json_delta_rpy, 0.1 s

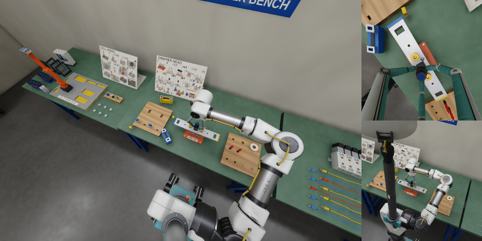R 519 87 153, 0 0 -100, 49 -87 0, 29, tips 0 -22 199, 19 9 199, -17 10 199. Base. Camera 114 23 972, 43 19 -88, 41 -91 0

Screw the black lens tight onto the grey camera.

{"arm": {"grip": 0.18, "thumb": {"thumb_x": 0.0, "thumb_y": -2.0, "thumb_z": 0.0}, "index": {"index_x": 1.4, "index_y": 1.3, "index_z": 0.1}, "middle": {"middle_x": -1.5, "middle_y": 0.9, "middle_z": 0.2}}}
